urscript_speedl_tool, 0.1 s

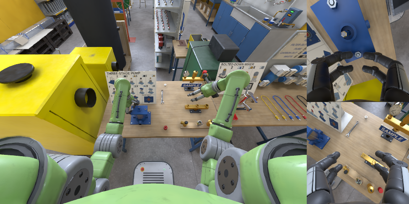R 281 518 427, -28 87 41, 82 0 57, 86, tips 19 -51 147, 18 51 147, -18 51 147, -18 -50 147. L -173 665 400, 0 100 0, -43 0 -90, 21, tips 18 18 130, 18 -19 130, -18 -18 131, -18 18 131. Base. Head 0 55. Camera 807, 0 82 57, 100 0 0

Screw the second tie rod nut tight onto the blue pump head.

speedl(in_tool([0.000, 0.000, 0.000, 0.00, 0.00, 0.00]), a=5) # right
rq_move(81) # right
set_thumb([0.000, 0.000, 0.000]) # right
set_index([0.000, 0.000, 0.000]) # right
set_middle([0.000, 0.000, 0.000]) # right
set_ring([0.000, 0.000, 0.000]) # right
speedl(in_tool([0.003, 0.029, -0.002, -0.01, -0.02, -1.71]), a=5) # left
rq_move(213) # left
set_thumb([0.000, 0.000, 0.000]) # left
set_index([0.000, 0.000, 0.000]) # left
set_middle([0.000, 0.000, 0.000]) # left
set_ring([0.000, 0.000, 0.000]) # left
set_base([0.000, 0.000, 0.00])
set_head([0.00, 0.00])
